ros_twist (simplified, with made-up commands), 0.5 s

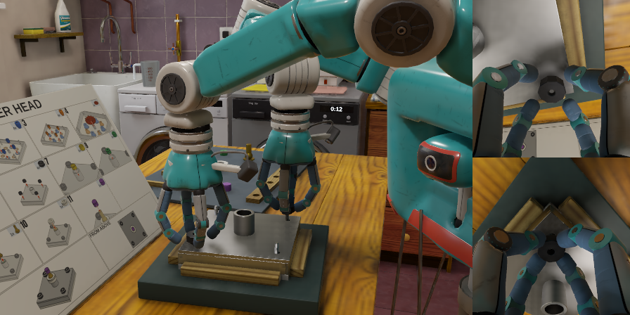R 367 -63 88, 1 0 -100, 45 89 0, 19, tips 0 -16 121, 16 0 121, 0 16 121, -16 0 121. L 528 -6 80, 0 0 -100, -11 99 0, 38, tips 0 25 123, 25 0 123, 0 -26 123, -25 0 123. Base. Camera 606 666 383, -20 -94 -27, -98 21 -1

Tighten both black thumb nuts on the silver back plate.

right_twist: {linear: {x: 0.001, y: 0.000, z: -0.015}, angular: {x: 0.00, y: 0.00, z: 0.00}}
right_gripper: {position: 0.004}
right_thumb: {thumb_x: 0.000, thumb_y: 0.000, thumb_z: 0.000}
right_index: {index_x: 0.000, index_y: 0.000, index_z: 0.000}
right_middle: {middle_x: 0.000, middle_y: 0.000, middle_z: 0.000}
right_ring: {ring_x: 0.000, ring_y: 0.000, ring_z: 0.000}
left_twist: {linear: {x: 0.000, y: 0.002, z: -0.006}, angular: {x: 0.00, y: 0.00, z: 0.00}}
left_gripper: {position: 0.021}
left_thumb: {thumb_x: 0.000, thumb_y: -0.023, thumb_z: 0.002}
left_index: {index_x: -0.023, index_y: 0.000, index_z: 0.000}
left_middle: {middle_x: 0.000, middle_y: 0.022, middle_z: 0.000}
left_ring: {ring_x: 0.023, ring_y: 0.000, ring_z: 0.000}
cmd_vel: {linear: {x: 0.000, y: 0.000}, angular: {z: 0.000}}
